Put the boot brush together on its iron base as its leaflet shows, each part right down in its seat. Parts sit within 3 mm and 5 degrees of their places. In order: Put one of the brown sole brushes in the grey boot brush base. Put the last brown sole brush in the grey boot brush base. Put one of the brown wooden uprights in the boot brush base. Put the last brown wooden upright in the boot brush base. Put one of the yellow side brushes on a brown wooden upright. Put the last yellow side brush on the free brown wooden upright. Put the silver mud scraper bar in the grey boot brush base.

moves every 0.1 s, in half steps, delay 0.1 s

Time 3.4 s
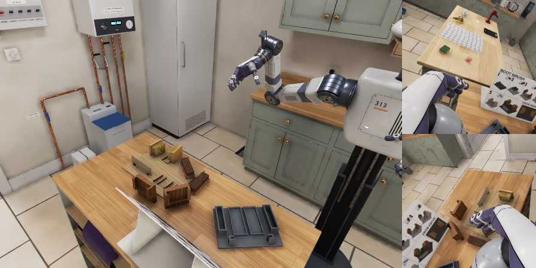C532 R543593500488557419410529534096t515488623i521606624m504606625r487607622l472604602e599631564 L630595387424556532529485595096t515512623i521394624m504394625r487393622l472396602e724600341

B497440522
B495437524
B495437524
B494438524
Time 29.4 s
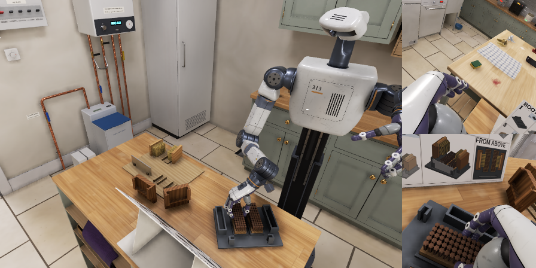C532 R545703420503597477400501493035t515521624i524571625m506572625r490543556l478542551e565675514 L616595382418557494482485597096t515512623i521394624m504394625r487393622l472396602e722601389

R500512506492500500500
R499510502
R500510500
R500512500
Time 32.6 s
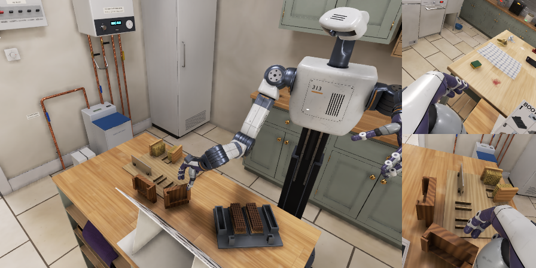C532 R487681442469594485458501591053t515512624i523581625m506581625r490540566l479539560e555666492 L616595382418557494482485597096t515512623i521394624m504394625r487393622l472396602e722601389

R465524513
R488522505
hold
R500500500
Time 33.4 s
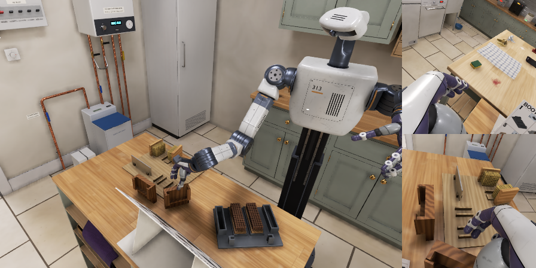C532 R480684444467593487464500593053t515512624i523581625m506581625r490540566l479539560e552664491 L616595382418557494482485597096t515512623i521394624m504394625r487393622l472396602e722601389

R501538498t500505500i500495500m500495500
R499540498t500504500i500498500m500499500
R501536498t501511498i500495499m500495499r500501498l500501498
R500526500t500503500i500498500m500498500r500501500l500500499
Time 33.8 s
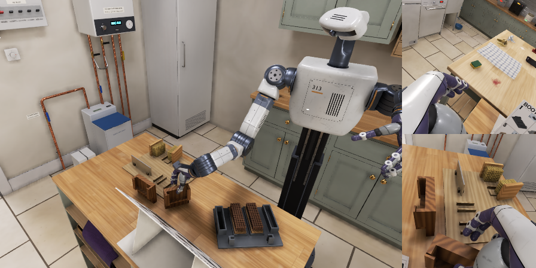C532 R480692444467593487464500593042t515518624i523576625m506576625r490540566l479539560e554665491 L616595382418557494482485597096t515512623i521394624m504394625r487393622l472396602e722601389

R500514500t500498500i500501500m500500501l500500501
Rm500502501r500500501l500500501
hold
hold
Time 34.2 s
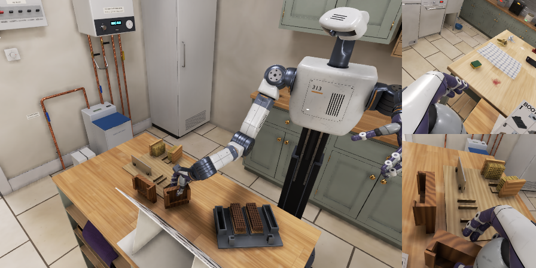C532 R480694444467593487464500593041t515519624i523575625m506575626r490540566l479539560e554665491 L616595382418557494482485597096t515512623i521394624m504394625r487393622l472396602e722601389

hold
Rt500512500i500488500m500488500
hold
Rt500512500i500488500m500487500
Rt500509500
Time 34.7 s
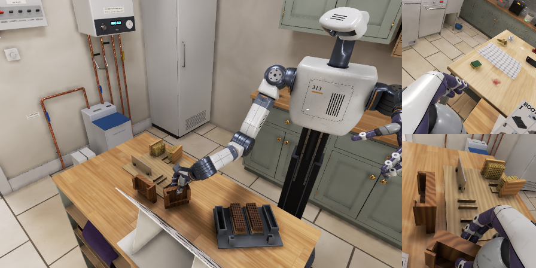C532 R480694444467593487464500593020t515529624i524564625m506564626r490540566l479539559e554665491 L616595382418557494482485597096t515512623i521394624m504394625r487393622l472396602e722601389

Rt500503500i500495500m500495500
Rt501504498i500497499m500496498
Rt502515494i499492497m499491495r500500497l500500498
Rt503526489i498489495m499488493
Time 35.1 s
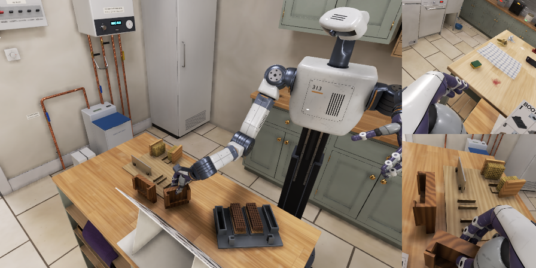C532 R480694444467593487464500593017t515530624i524562625m507561626r490540566l479539559e554665491 L616595382418557494482485597096t515512623i521394624m504394625r487393622l472396602e722601389

R500488500t503527489i498488496m499488494r500500497l501500497
R500466500t503527489i498488496m499487494r500500497
R510442495500494500500i498487495r500500497l501501498
R530426484501484498500r500500497l501500498
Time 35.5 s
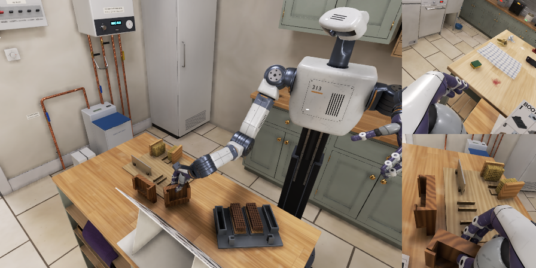C532 R480688444467593487462500593014t515532623i523562625m506561625r490540562l479540556e554665491 L616595382418557494482485597096t515512623i521394624m504394625r487393622l472396602e722601389

R550434473501470498500r500500497l500500498e503508511
R562458466501454498500e510516528
R567478466501442496500r500501497l500500498e515522540
R569486464503436497500e515520542
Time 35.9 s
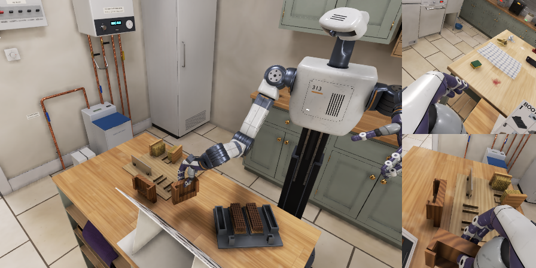C532 R490679438472594480442500581014t515532623i523561625m505561625r490540559l479540554e555666493 L616595382418557494482485597096t515512623i521394624m504394625r487393622l472396602e722601389

R567488466502436499500e511518541
R567488466502438499500t502525490r499501498l500501499e508514538
R567486464501438496500e503510532
R568486462503438497500e498506527
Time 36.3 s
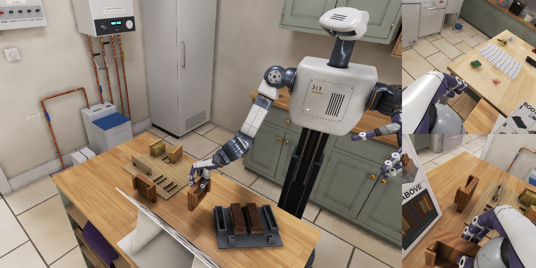C532 R504677430484595472412500548014t515532624i523561625m505561625r490541557l479540552e557670501 L616595382418557494482485597096t515512623i521394624m504394625r487393622l472396602e722601389

R568488462502438499500i498488496r500502499l500501499e495504524
R568486462502438499500
R568496462502446499500
R565510463500462500500
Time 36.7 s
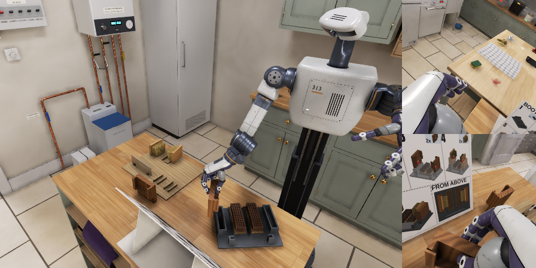C532 R519674422498596470400500507014t515532623i523562625m505561625r490543556l478541551e556671506 L616595382418557494482485597096t515512623i521394624m504394625r487393622l472396602e722601389

R550528471500478500500
R527536485
R507532496
hold
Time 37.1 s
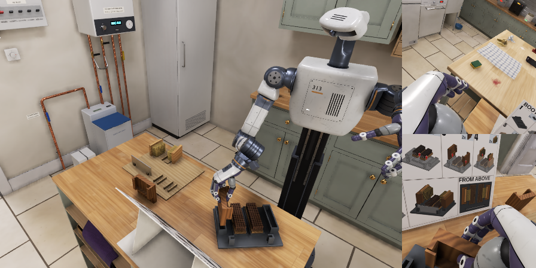C532 R527680418502596471400500493014t515532623i523562625m505561625r490543556l478541551e559672507 L616595382418557494482485597096t515512623i521394624m504394625r487393622l472396602e722601389

hold
R500498500
hold
hold
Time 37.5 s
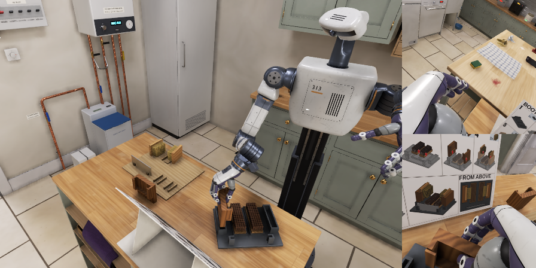C532 R527681418502596471400500493014t515532623i523562625m505561625r490543556l478541551e560673508 L616595382418557494482485597096t515512623i521394624m504394625r487393622l472396602e722601389

hold
R499500502500498500500
R499506502499496502500
R499510502499496502500
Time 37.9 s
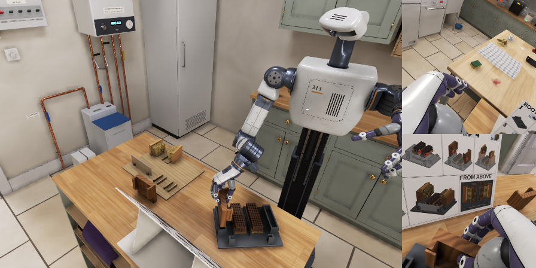C532 R527681418502596471400500492014t515532623i523562625m505561625r490543556l478541551e560673508 L616595382418557494482485597096t515512623i521394624m504394625r487393622l472396602e722601389

R502512501
R501508498
R501506496
R501504496498500501500
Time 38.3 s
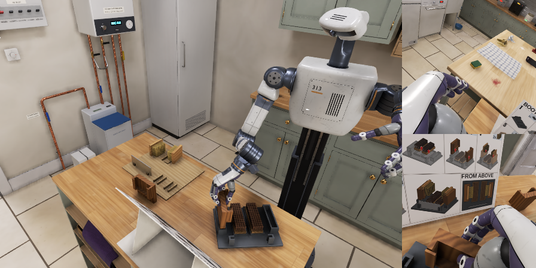C532 R527684417502596471400499491014t515532623i523562625m505561625r490543556l478541551e560673510 L616595382418557494482485597096t515512623i521394624m504394625r487393622l472396602e722601389

R500504500t501524490i499487495m500488494
R501504504496500501500
R500504506e495500515
R500504506496500499500
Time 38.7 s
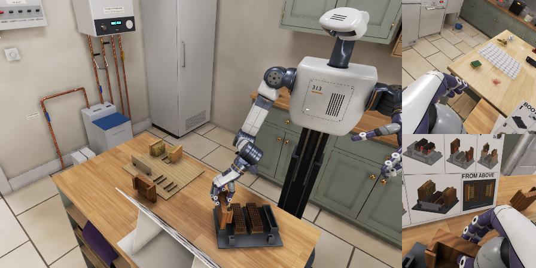C532 R527685417501595468400498491014t515532623i524561625m506561625r490543556l478541551e561673511 L616595382418557494482485597096t515512623i521394624m504394625r487393622l472396602e722601389

R498506506496500499500
R498506506494500500500
R498504506t502526490
R501504504496498501500
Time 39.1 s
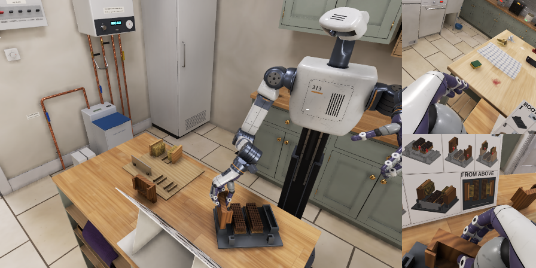C532 R527686418502594465400498491014t515532623i524561625m506561625r490543556l478541551e560673514 L616595382418557494482485597096t515512623i521394624m504394625r487393622l472396602e722601389

R501508502
R500510500
R498512499
R500512500
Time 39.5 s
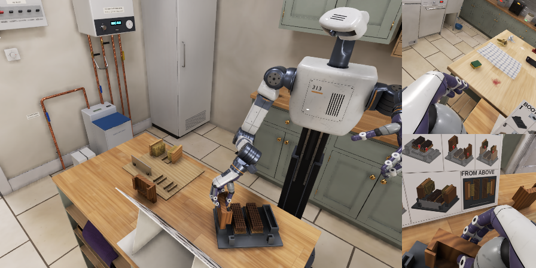C532 R527688419502593464400498491014t515532623i524561625m506561625r490543556l478541551e561674516 L616595382418557494482485597096t515512623i521394624m504394625r487393622l472396602e722601389

R500510500
R500510500500500500500
R499510502
R499512502
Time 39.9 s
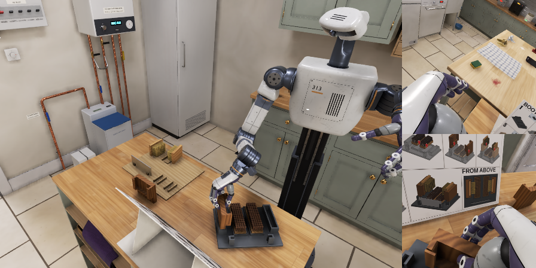C532 R527690419502593464400498491014t515532623i524561625m506561625r490543556l478541551e562674517 L616595382418557494482485597096t515512623i521394624m504394625r487393622l472396602e722601389

R500510500
R500510500
R500512500
R500514500
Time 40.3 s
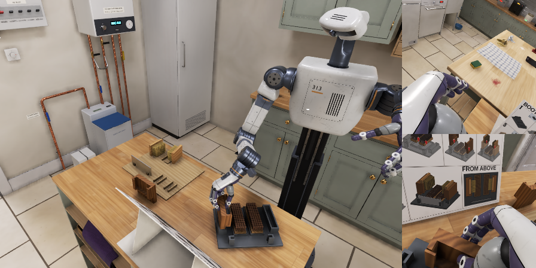C532 R527692419501593464400498491014t515532623i524561625m506561625r490543556l478541551e562674517 L616595382418557494482485597096t515512623i521394624m504394625r487393622l472396602e722601389

R500500500
hold
hold
hold
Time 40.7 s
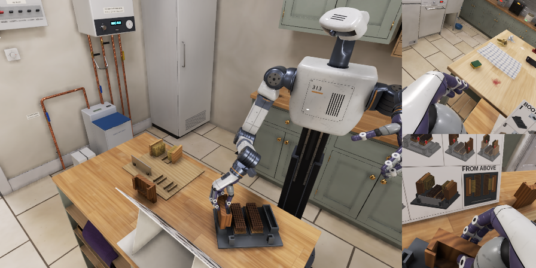C532 R527691419502593464400498491014t515532623i524561625m506561624r490543556l478541551e562674517 L616595382418557494482485597096t515512623i521394624m504394625r487393622l472396602e722601389

hold
hold
Rt500517494i498491497m500492497
R501498498t500504499i500498499m500498499
Rt500498500i500502500m500501500
